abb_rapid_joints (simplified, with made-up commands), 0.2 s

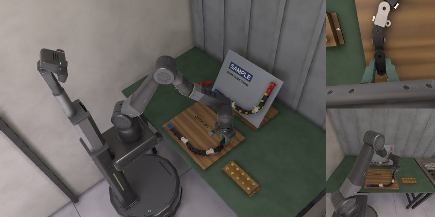R joints 44 48 77 0 56 136, 418 -430 57, 0 0 -100, 0 100 0, 21. Torso joints 481. Base. Camera -204 -1047 1393, 29 59 -76, 80 -59 -15
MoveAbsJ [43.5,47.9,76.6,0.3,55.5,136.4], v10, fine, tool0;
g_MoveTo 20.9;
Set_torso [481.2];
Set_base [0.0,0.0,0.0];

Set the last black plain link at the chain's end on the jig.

MoveAbsJ [43.7,49.0,76.6,0.3,54.3,136.2], v60, fine, tool0;
g_MoveTo 11.9;
